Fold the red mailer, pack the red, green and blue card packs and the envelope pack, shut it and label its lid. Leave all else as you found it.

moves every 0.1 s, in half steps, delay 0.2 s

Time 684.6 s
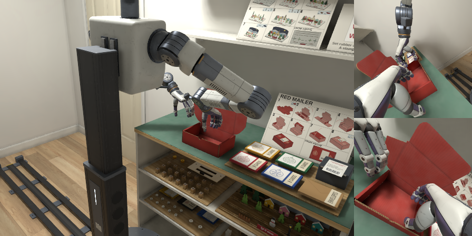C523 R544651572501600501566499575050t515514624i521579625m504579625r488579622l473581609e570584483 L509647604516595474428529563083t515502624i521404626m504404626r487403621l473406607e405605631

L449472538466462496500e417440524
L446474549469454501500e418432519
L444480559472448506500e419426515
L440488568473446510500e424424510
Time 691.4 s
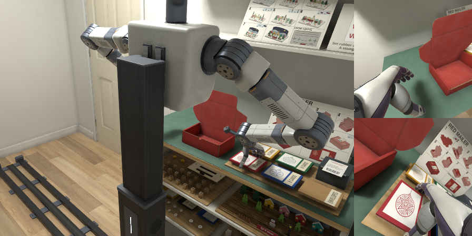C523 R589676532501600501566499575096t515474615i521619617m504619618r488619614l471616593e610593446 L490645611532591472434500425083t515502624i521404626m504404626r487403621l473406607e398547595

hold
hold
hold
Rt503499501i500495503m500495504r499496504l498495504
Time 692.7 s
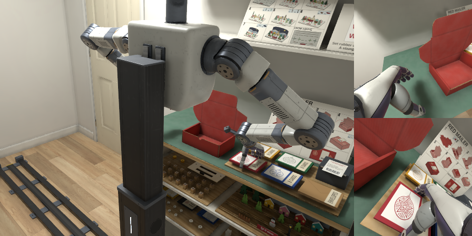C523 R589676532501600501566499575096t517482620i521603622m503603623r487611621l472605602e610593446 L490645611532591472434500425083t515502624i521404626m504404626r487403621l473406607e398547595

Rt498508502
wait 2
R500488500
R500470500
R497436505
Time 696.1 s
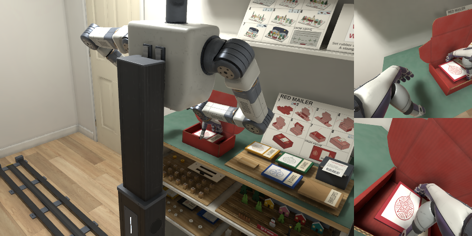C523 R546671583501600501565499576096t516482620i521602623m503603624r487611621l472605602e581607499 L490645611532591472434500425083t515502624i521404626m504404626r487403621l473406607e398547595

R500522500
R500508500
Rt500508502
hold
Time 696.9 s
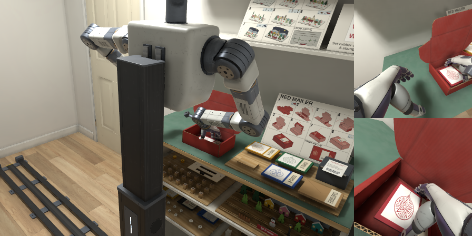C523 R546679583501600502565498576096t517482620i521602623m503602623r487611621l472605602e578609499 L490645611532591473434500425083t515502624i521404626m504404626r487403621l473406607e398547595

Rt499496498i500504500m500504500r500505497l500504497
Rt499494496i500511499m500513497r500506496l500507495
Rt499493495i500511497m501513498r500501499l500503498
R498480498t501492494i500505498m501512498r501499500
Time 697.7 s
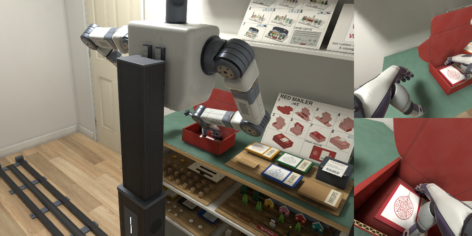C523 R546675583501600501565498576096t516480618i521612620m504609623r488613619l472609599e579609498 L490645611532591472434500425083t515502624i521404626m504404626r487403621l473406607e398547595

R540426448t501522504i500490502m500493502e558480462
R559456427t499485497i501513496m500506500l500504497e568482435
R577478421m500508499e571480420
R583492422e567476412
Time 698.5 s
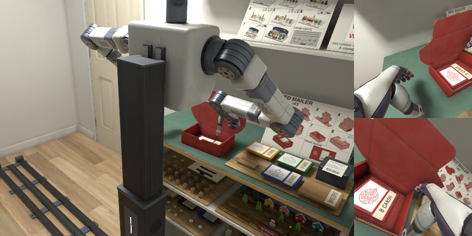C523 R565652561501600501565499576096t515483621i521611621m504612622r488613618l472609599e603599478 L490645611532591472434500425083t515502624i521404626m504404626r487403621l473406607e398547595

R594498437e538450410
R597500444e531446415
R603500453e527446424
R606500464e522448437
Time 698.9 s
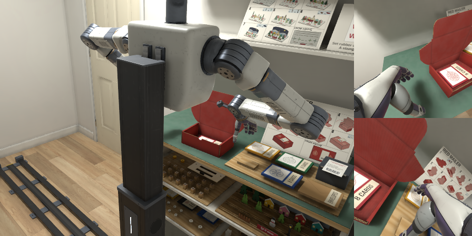C523 R581651550501600501565499576096t515483620i521611621m504612622r488613618l472609599e613590459 L490645611532591472434500425083t515502624i521404626m504404626r487403621l473406607e398547595

R608500475e517452451
R611498480500502500500e513456460
R611500480e511460468
R611500480
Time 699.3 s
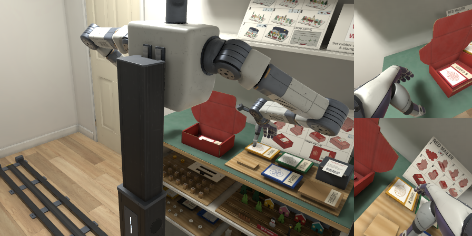C523 R605651540501600501565499576096t515482620i521611621m504612622r488613618l472609599e618579446 L490645611532591473434500425083t515502624i521404626m504404626r487403621l473406607e398547595

R609500479
R612498478
R609500479
R590498483
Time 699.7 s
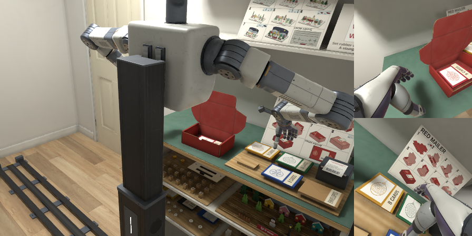C523 R628651536500600501566499576096t515482620i521611621m504612622r488613618l472609599e620572440 L490645611532591472434500425083t515502624i521404626m504404626r487403621l473406607e398547595

R545500492
hold
R498500500
hold
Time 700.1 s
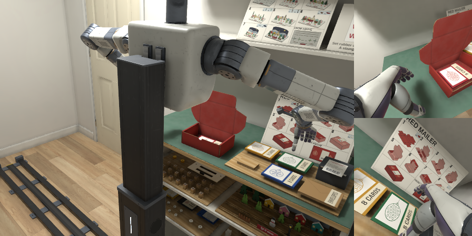C523 R646651533500600501566499575096t515482620i521611621m504612622r488613618l472609599e621569439 L490645611532591472434500425083t515502624i521404626m504404626r487403621l473406607e398547595

hold
hold
hold
hold
R498502500
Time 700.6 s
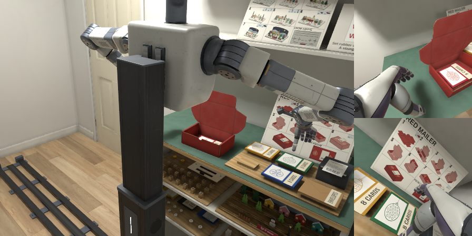C523 R645651533501600501566499575096t515482620i521611621m504612622r488613618l472609599e621569439 L490645611532591472434500425083t515502624i521404626m504404626r487403621l473406607e398547595

hold
hold
hold
R498536502t500494496i500507495m500507495r500507495l500507495
R496570501t501493496e495530523
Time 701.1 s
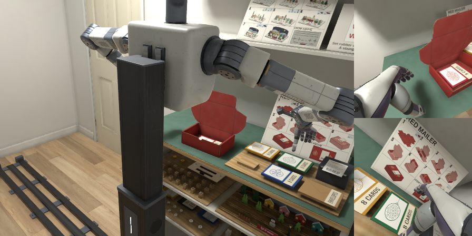C523 R645652533501600501566499575096t515482620i521611621m504612622r488613618l472609599e621569439 L490645611532591472434500425083t515502624i521404626m504404626r487403621l473406607e398547595

R494590501t500494496i500506496
R496586501
R496578501
R498562502
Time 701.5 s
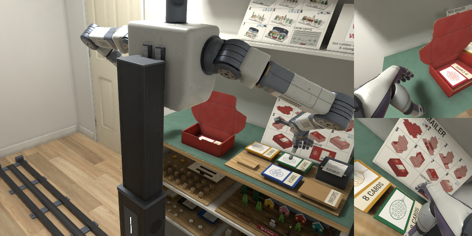C523 R644665533500600501566499575096t515476616i521618616m504618617r488620614l472616593e619574442 L490645611532591473434500425083t515502624i521404626m504404626r487403621l473406607e398547595

R500534500
R500512500
hold
hold
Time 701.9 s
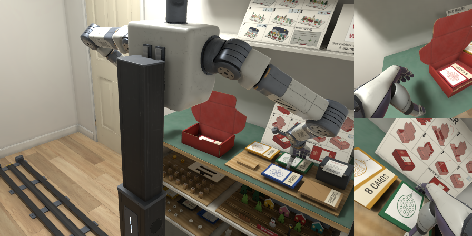C523 R644676533500600501566499575096t515475615i521618616m504619617r488620613l472616593e617581446 L490645611532591472434500425083t515502624i521404626m504404626r487403621l473406607e398547595

Rt503500502i500495503m500493504r499496504l497495504
Rt505510507i500488505m500490504l498496504
Rt505512507i500488505m500489504r499495504l499496503
Rt500514505i500488504m500489503r500494504l501496503
Rt498511502i500488503m500490502l501496503
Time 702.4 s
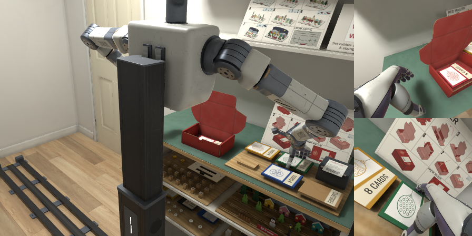C523 R644676533501600501566499575096t518479620i521610620m504611621r487617617l470612597e617582446 L490645611532591472434500425083t515502624i521404626m504404626r487403621l473406607e398547595

Rt496509502i500487503m500489502l501496503
Rt499508502i500487503m499487501l501496503
Rt501509503i500487503m499487501l501496502
Ri500487502m499487500
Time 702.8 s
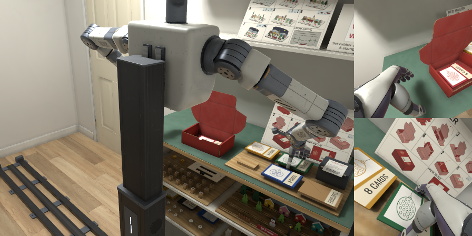C523 R644676533501600501566499575096t517482620i522604622m504604623r487611620l471608600e617582446 L490645611532591472434500425083t515502624i521404626m504404626r487403621l473406607e398547595

Rl500499501
Rt497510503l500497502
R500502500
hold
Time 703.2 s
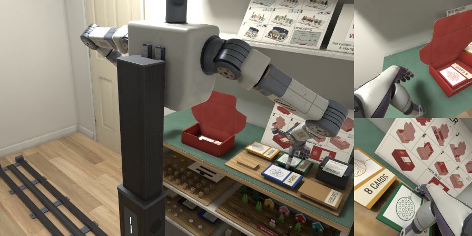C523 R644676533501600501566499575096t520481620i521602622m503602623r487611620l472605602e617582446 L490645611532591472434500425083t515502624i521404626m504404626r487403621l473406607e398547595

R500494500
R500482500
R498454502
R492418507
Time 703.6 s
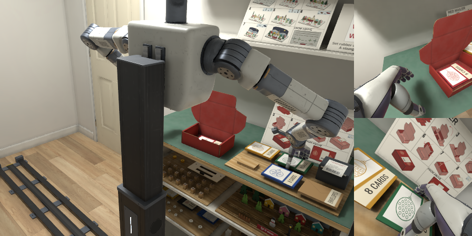C523 R644675533501600501566499575096t519481620i521602622m503602623r487611620l472601604e617581446 L490645611532591472434500425083t515502624i521404626m504404626r487403621l473406607e398547595

R475402513e517452479
R451408518
R424436520500498502500
R403468521500496502500
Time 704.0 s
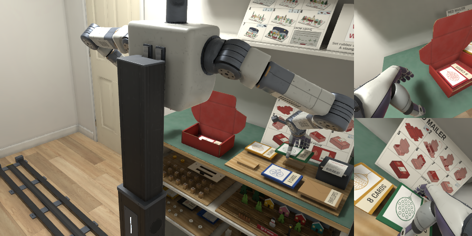C523 R640659535501600501566499575096t519481621i521602622m503602623r487611620l472601604e619575442 L490645611532591472434500425083t515502624i521404626m504404626r487403621l473406607e398547595

R392490523
R390496523500496500500
R390496523500496500500e493530529
R388498522500496500500e492532535
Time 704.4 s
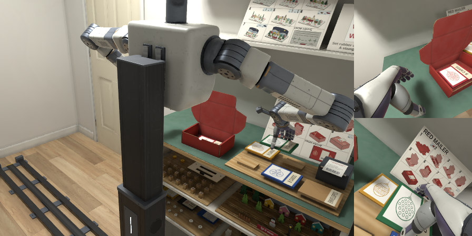C523 R621653539500600501564499576096t519481621i521602622m503602623r487611620l472601604e619575442 L490645611532591472434500425083t515502624i521404626m504404626r487403621l473406607e398547595

R390498525e488538544
R389500529500496502500
R393500540
R397500549
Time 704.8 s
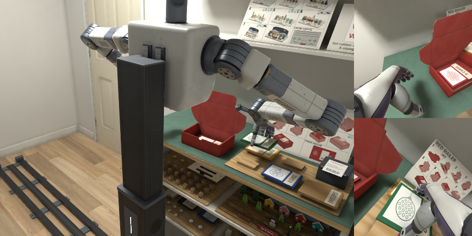C523 R598652544501600501563499578096t519481621i521602622m503602623r487611620l472601604e617582449 L490645611532591473434500425083t515502624i521404626m504404626r487403621l473406607e398547595

R401500556e466550587
R404500561e461546592
R408502563e454542594
R408504565e446540595
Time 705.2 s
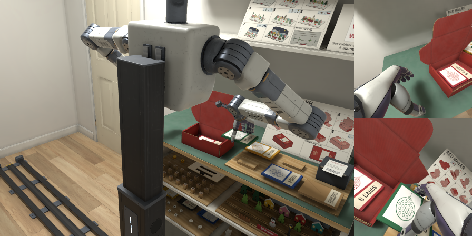C523 R577652554500600501562499579096t519481621i521602622m503602623r487611620l472601604e611593463 L490645611532591472434500425083t515502624i521404626m504404626r487403621l473406607e398547595

R411506570e440534593
R416508573e435528590
R417510576e431522589
R417510576e428516584
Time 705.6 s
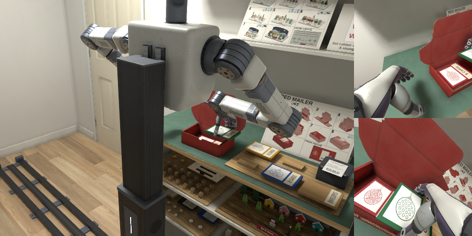C523 R559653567500600501562499579096t519481621i521602622m503602623r487611620l472601604e601601482 L490645611532591473434500425083t515502624i521404626m504404626r487403621l473406607e398547595

R436508559
R464504531
R492500507
hold
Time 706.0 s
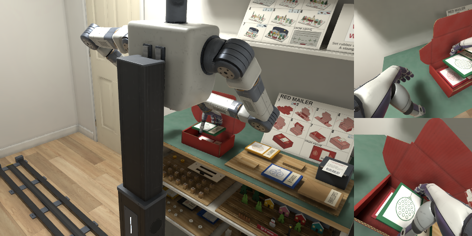C523 R544655581500600501562499579096t519481621i521602622m503602623r487611620l472601604e587604498 L490645611532591472434500425083t515502624i521404626m504404626r487403621l473406607e398547595

hold
hold
hold
R506522510
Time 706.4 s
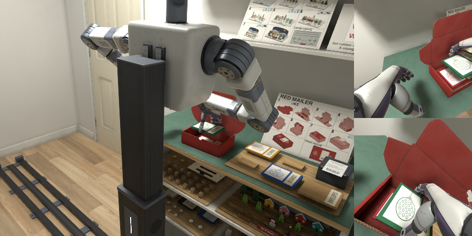C523 R544655581500600501562499579096t519481621i521602622m503602623r487611620l472601604e586604499 L490645611532591473434500425083t515502624i521404626m504404626r487403621l473406607e398547595

R513544517498500498500
R511558513
R503558505
R498560498e487512495
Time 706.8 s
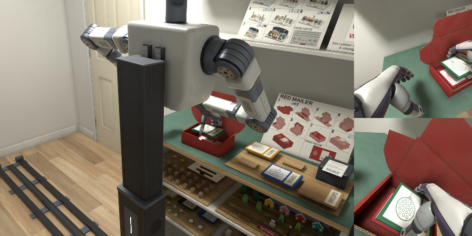C523 R545661583501600500562499579096t519481621i521602622m503602623r487611620l472601604e584605499 L490645611532591472434500425083t515502624i521404626m504404626r487403621l473406607e398547595

R497558497e486510497
R498552498e486510497
R498542498
R500524500
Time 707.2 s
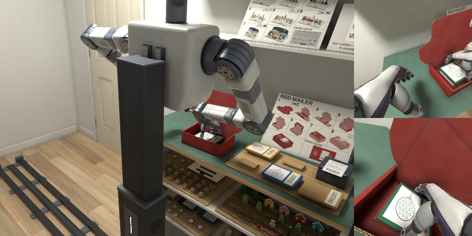C523 R545673583501600500562499579096t519481621i521602622m503602623r487611620l472601604e581608499 L490645611532591472434500425083t515502624i521404626m504404626r487403621l473406607e398547595

R500508500
Rl500503499
Rt496511503
Rt495511503
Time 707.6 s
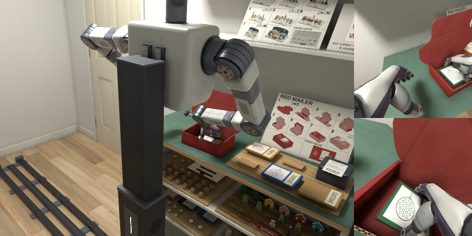C523 R545677583501600501562499579096t519481621i521602622m503602623r487611620l472601604e579609499 L490645611532591472434500425083t515502624i521404626m504404626r487403621l473406607e398547595

Rt497505501i500494501m500494500
Rt501500500i500500501m500499500l499500500
Rt502498499i500502500m500502500r500502499l499504498
Rt501496497i500504499m500504500r500505497l499506496
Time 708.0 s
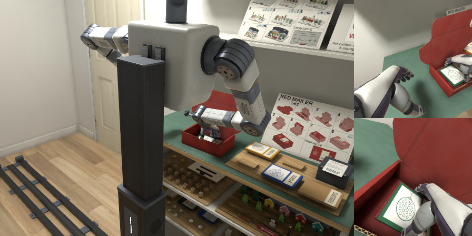C523 R545677583501600501562499579096t517481620i521603622m503603623r487611620l473602603e579609498 L490645611532591472434500425083t515502624i521404626m504404626r487403621l473406607e398547595

Rt500494496i500511498m500512498r500508495l500510493
Rt497494495i500512496m501511498r500503497l500507495
R498476498t496496497i500503500m501508499r501498501l500504497
R495432495t497499498i500491503m501502500r500490505l499495503
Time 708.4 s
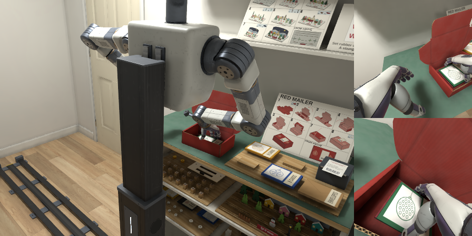C523 R545678583501600501562499579096t518479619i521613621m503608623r487615617l473607600e579609498 L490645611532591472434500425083t515502624i521404626m504404626r487403621l473406607e398547595

R498398489t500512504i500488504m500496501r500497502l499501499e537478498
R507390477t501524506i499485503m500492501e546474496
R530412459t501519506i500491502e555476475
R552444440t500488497i500510497m500505499e565480447
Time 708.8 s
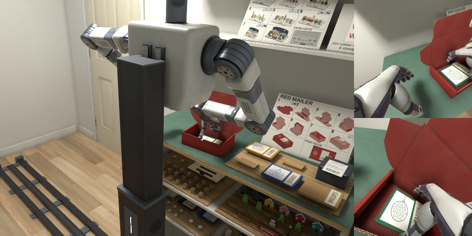C523 R545663581501600501562499579096t515485620i521604624m504608623r487610620l473604602e583607498 L490645611532591472434500425083t515502624i521404626m504404626r487403621l473406607e398547595

R574470426t499484497l500502499e570478425
R584484425i500511496e571476413
R590492428l499502498e568470409
R593498431l499502498e562464407
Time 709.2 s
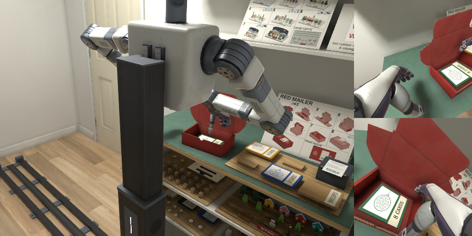C523 R556652569501600501562499579096t515483621i521610622m504611623r487613619l473607600e595603489 L490645611532591472434500425083t515502624i521404626m504404626r487403621l473406607e398547595

R594498435e555458408
R596498437e550454407
R594498437e541452407
R593498433e533448405
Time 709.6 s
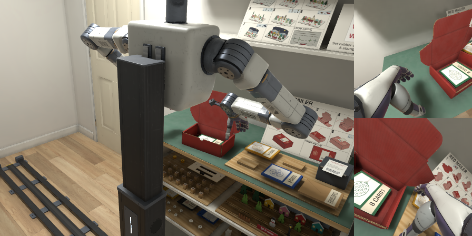C523 R573652557501600501562499579096t515482620i521611621m504612622r487613619l472609598e608595470 L490645611532591472434500425083t515502624i521404626m504404626r487403621l473406607e398547595

R586500425e526446403
R578500415500502500500e518444402
R571500409500504500500e512440400
R568498407500504500500
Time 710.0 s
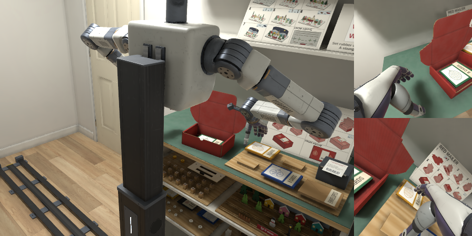C523 R594651541501600501562499579096t515482620i521611621m504612622r487613619l472610598e615585451 L490645611532591472434500425083t515502624i521404626m504404626r487403621l473406607e398547595

R566500406500504500500
R566500406500504500500
R566500406500504500500
R564500406500504500500
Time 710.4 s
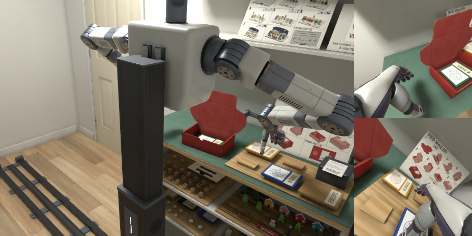C523 R608651522501600501564499577096t515482620i521611621m504612622r487613619l472610598e617573431 L490645611532591472434500425083t515502624i521404626m504404626r487403621l473406607e398547595

R551500425500504500500
R527500461
hold
hold
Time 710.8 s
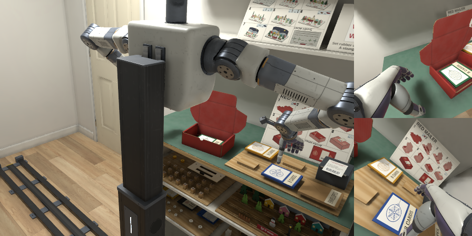C523 R620651505501600501566499575096t515482620i521611621m504612622r487613619l472610598e613560417 L490645611532591473434500425083t515502624i521404626m504404626r487403621l473406607e398547595

R500500502
hold
hold
R500536500t500494496i500507495m500507495r500507495l500505496
